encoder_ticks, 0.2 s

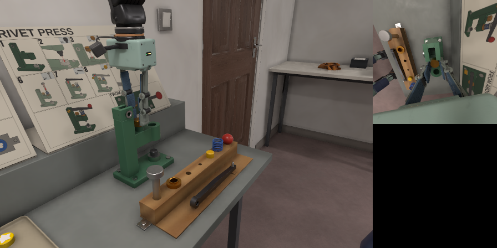R joints -35 60 -44 67 -139 -67 77, 644 134 165, 0 0 -100, 100 8 0, 26. Torso joints 422. Base. Camera 222 540 375, 52 -77 -38, -83 -55 -1
1653,2731,1548,2813,461,1282,2919,26,422,0,0,2048

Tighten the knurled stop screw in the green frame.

1638,2743,1515,2812,492,1268,3078,14,422,0,0,2048
